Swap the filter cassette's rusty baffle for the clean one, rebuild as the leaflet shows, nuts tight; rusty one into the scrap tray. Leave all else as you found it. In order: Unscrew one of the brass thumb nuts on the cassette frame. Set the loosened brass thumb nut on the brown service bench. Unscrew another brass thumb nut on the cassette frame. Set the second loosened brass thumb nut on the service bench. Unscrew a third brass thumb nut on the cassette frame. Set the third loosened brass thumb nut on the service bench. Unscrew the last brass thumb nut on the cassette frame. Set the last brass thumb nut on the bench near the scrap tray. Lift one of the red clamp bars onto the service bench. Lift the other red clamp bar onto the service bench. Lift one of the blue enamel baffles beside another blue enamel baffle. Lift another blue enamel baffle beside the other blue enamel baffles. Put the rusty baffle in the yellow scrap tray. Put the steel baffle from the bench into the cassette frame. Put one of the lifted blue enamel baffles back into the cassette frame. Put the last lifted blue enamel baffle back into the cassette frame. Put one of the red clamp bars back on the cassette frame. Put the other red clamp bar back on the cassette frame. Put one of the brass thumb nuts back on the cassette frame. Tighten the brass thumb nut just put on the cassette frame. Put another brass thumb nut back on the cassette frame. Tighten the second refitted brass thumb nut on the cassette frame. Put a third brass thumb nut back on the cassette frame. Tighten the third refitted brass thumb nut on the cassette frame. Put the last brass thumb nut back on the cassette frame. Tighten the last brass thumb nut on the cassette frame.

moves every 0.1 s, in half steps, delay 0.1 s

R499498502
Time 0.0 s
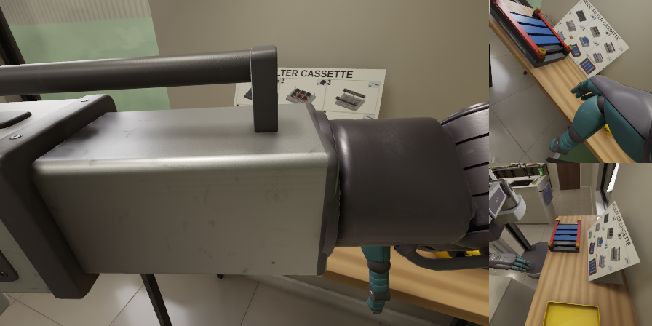C530 R535569306499600501511499599093t515490622i521603619m504605623r487605619l472601598e511519280

B497497500
B491491500
B483483500
B476476500
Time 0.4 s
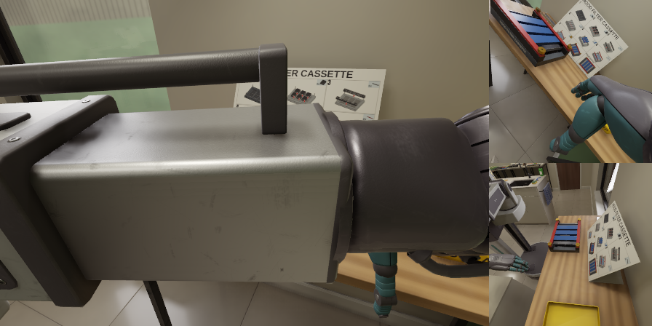C530 R537568304500600500511500599093t515490622i521603619m504605623r487605619l472602598e513518278

R504502499 B471471500
B469469500
B471470500
B474474500
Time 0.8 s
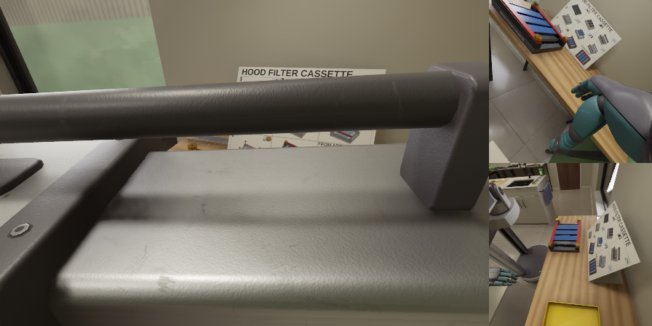C530 R549569289499600501511499599093t515490622i521603619m504605623r487605619l472602598e524519265

B480480500
B488488500
hold
hold
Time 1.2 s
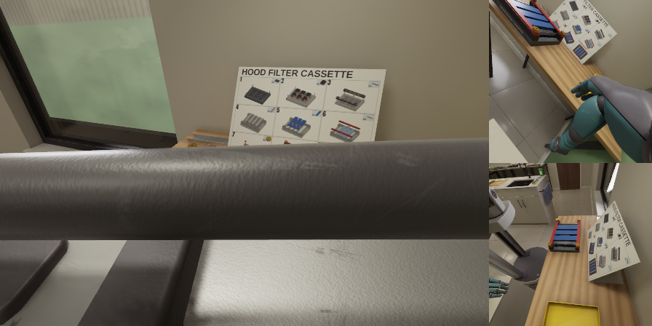C530 R556569281499600501511499599093t515490622i521603619m504605623r487605619l472601598e532519255

hold
hold
R500500500
hold
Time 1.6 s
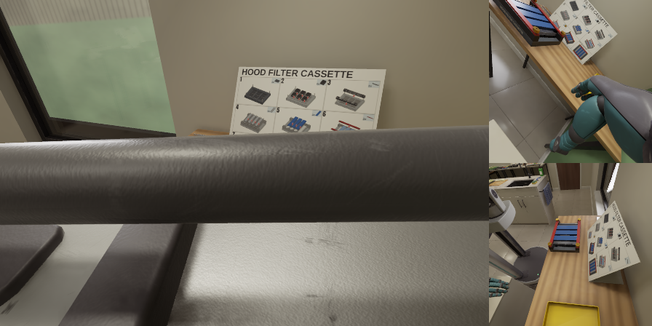C530 R555569281499600501511499599093t515490622i521603619m504605623r487605619l472602598e532519255

Ri501500500m501500500r500487503l500496502
Ri502500500r500461499l501477507
Rm502500500r502436478l506450499
Rr503443462l509441480
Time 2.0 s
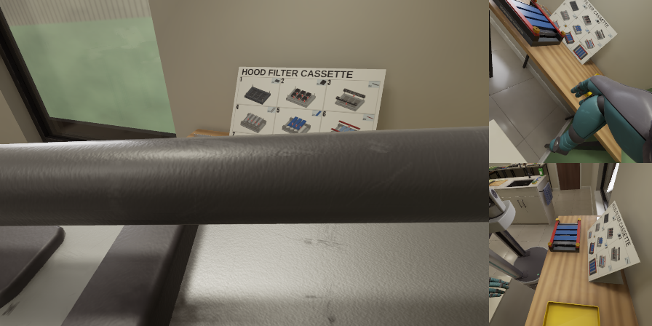C530 R555569281499600501511499599093t515490622i523603619m505605623r487580622l472588604e532519255

Ri501500500r503465461l508454468
Rr502488476l505478474
Rl503494486
Rt500501500m500499500r501499496l502499493
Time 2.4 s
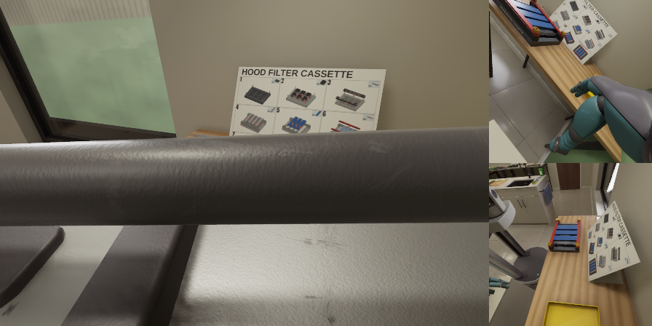C530 R555569281499600501511499599093t515490622i524603619m506605623r491532581l480533576e532519255

R496498516500508500500t500505500i500496501m500496500
R490496532500520500500t500508500i500493502m500492500
R479494561500538500500t500510500i500491503m500490500
R471494593500558500500t500511500i500493502m500489500
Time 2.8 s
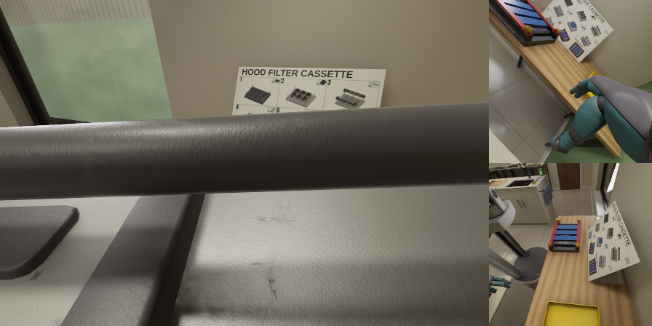C530 R554568286499600501522500598088t515496622i524598621m506600623r492532578l481533571e529518258

R462492616499570498500t500511500i500493502m500489500
R459490625501578498500t500511500i500492501m500489500
R458490629501580498500t500509500i500490501m500489500
R458490629501580498500t500507500i500489500m500488500
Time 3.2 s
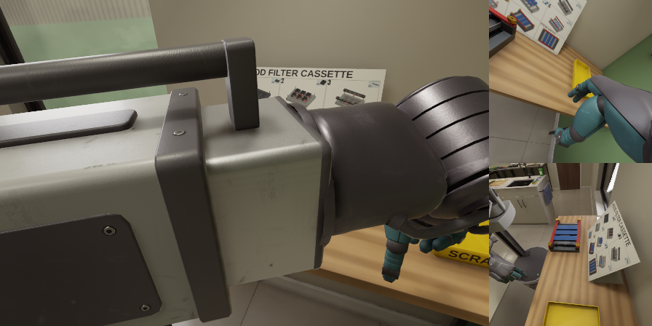C530 R547567311499600500570501572063t515509622i524589623m506586623r492532578l482533571e509517280

R460490631501580498500t500506500i500489500m500489500
R460492631502580499500t500505500i500490500m500495500
R460492631502580499500t500505500i500495500m500496500
R460490631501580498500t500506500i500496500
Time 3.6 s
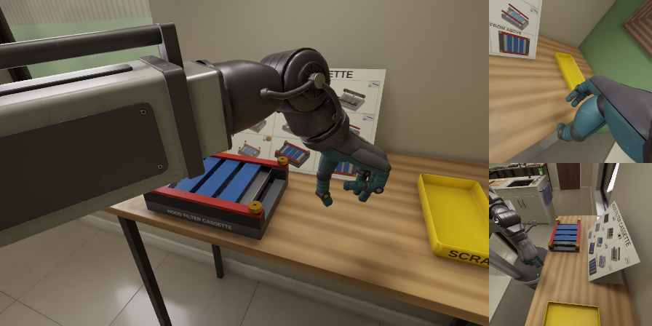C530 R538565339499600500598501518044t515517622i524575623m506575623r492532578l482533571e492516313

R462490628501580498500t500507498i499494499m500492498r500499498l501500499
R464492628502582499500t500496500i500499500m501500500r500500499l501500500
R464494628501582502500t500497500m500501500
R462494628501580502500t500500501l500500501
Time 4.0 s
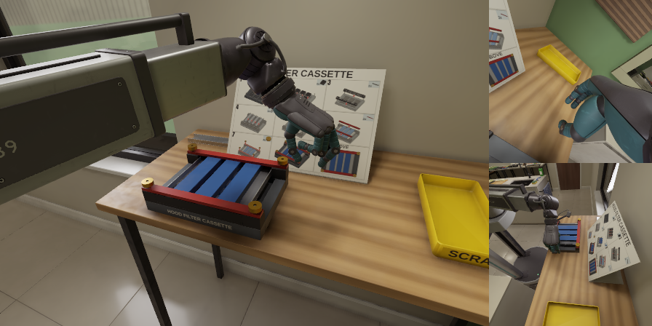C530 R531564364501600500593500464034t515522621i523571622m506570622r492531578l482533570e487514352

R464494621501576502500t502522495i499491499m500491498r500499498l500500499
R469494610501570502500t500501500i501500500m500501500r499500500l500500501
R477496583501554502500t499498500i500501500
R487498551501534504500
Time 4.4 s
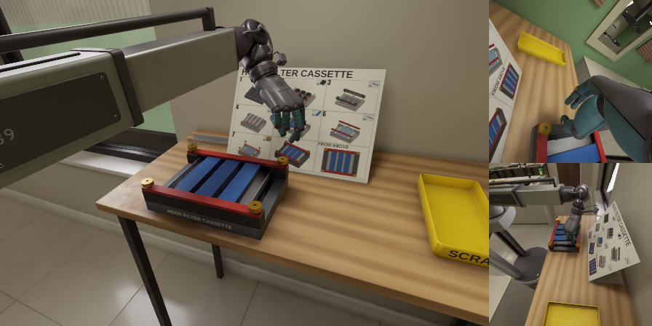C530 R522562393501600499554499416027t516528621i524569623m506569622r491531578l482532570e489513391

R494500524503518503500i500502500l501500500
R498500509
hold
hold
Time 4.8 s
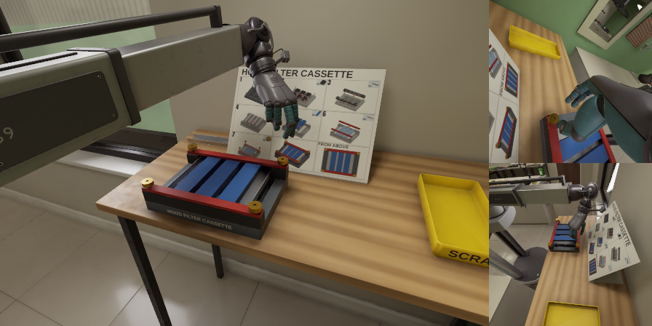C530 R521562398500600500544500410036t515522622i524573623m506573623r491532578l482532570e492512400

R501514498
R501532498
R499550496500502500500
R496564493
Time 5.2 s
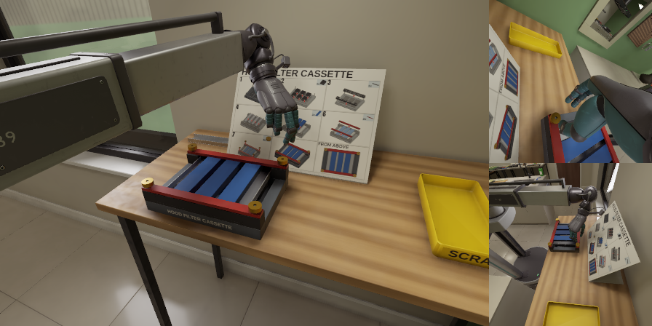C530 R521566397500600500544500410037t515522622i524573623m506573623r491532578l482532570e492515400

R497562495
R499550496t500502500m500499500
R500536500t500505500i500496500m500495500
R500526500t500509500i500493500m500492500
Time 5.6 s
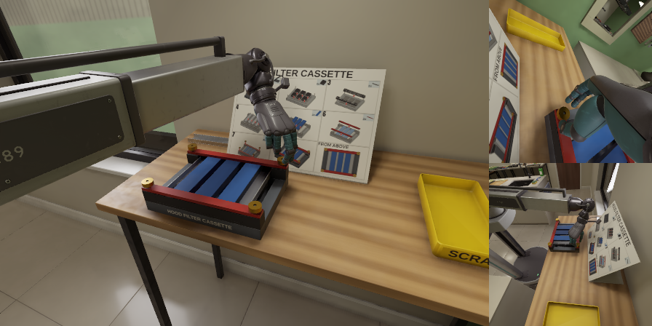C530 R520578396500600500543500410036t515522622i524573623m506573623r491532578l482532570e492526398

R498512501t500510500i500490500m500490500
Rt500503500i500499500m500499500r500500499
Rt501506498i499500500m500500499r500499496l501500497
Rt501508497i499499499m500500498l502499496
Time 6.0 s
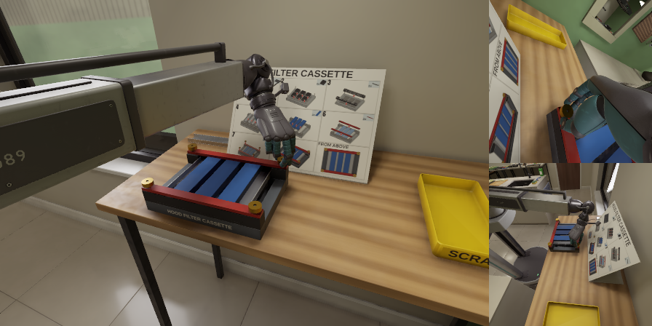C530 R520581396500600500543500410022t515528622i524566623m506565623r491532578l482532570e491529398

Rt501511497i499496499m500496499r500499496
Rt501509497r500499496l502500496
R502500499498492501500t501510497i500495499m500496499r500499496l501499496
R502500499498450501500t502511497m500496499r500499496l501499496
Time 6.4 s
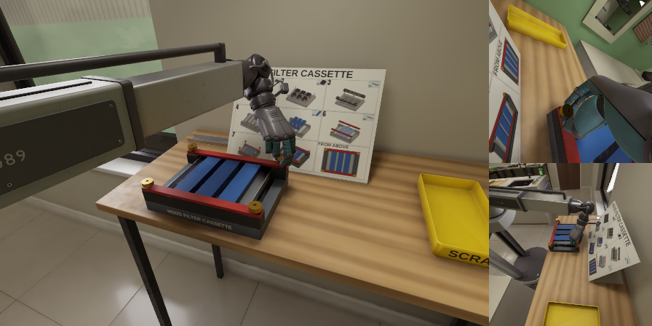C530 R520581396500600500544500410021t515530621i523566623m506564622r491530574l483531565e491529399

R502500499500406500500r500499496l501499496
R502498499500388500500r500499496l501500496
R502498501499384498500t501511497r500499496
R502500501501384498500r500499496l500500498
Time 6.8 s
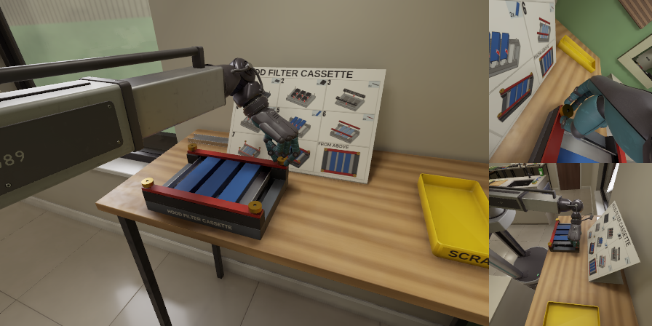C530 R520581396499600500586501450020t516530622i524566623m506564622r491529570l483530560e482529386

R502500501502386499500r500500496l500501498
R502498501502386499500
R502500501502388499500r500500496
R502500501502392499500
